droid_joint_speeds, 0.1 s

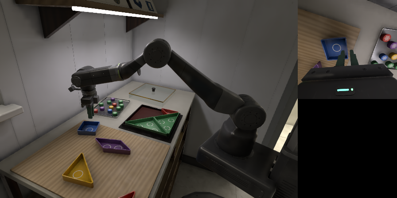R joints -37 68 37 0 75 -8, 673 378 75, 0 0 -100, 70 -71 0, 16. Torso joints 469. Base. Camera -76 727 548, 63 -66 -42, -71 -71 6

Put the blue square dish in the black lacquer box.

[0.00, 0.12, 0.04, 0.00, -0.16, 0.00, 0.86, 0.000, 0.000, 0.000, 0.00]
